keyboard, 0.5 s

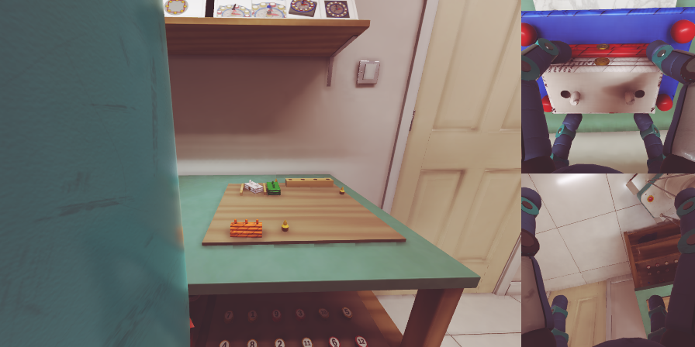R 367 -210 -329, 0 100 0, -51 0 86, 126, tips 0 -73 123, 72 0 123, 0 72 123, -72 0 123. L -446 92 548, 0 100 0, -73 0 -69, 82, tips 0 49 123, 48 0 123, 0 -47 123, -46 0 123. Base. Head 60 16. Camera 1037, 0 27 96, 100 0 0

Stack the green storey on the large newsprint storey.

L> d31 r32 w2 e5 z4 thumb 0 -1 0 middle 0 1 0 ring 1 0 0
